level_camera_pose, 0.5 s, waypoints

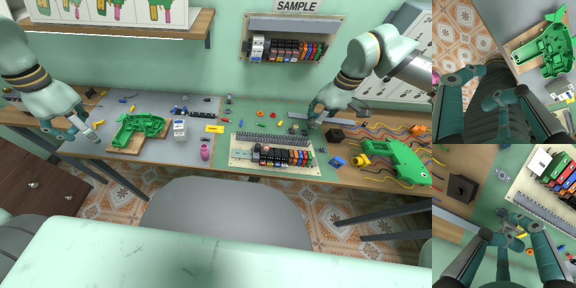R 355 396 376, 1 100 0, -99 1 12, 28, tips 0 26 109, 18 7 150, -20 7 150. L -361 328 273, 0 100 0, 12 0 99, 60, tips 0 -28 106, 38 -22 147, -37 -22 146. Base. Head 7 55. Camera 475, 0 82 58, 100 0 0
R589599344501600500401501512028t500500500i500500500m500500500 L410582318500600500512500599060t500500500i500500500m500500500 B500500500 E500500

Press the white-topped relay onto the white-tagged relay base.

R564590320501600500401501512013i484498494m515496495 Lt500500499
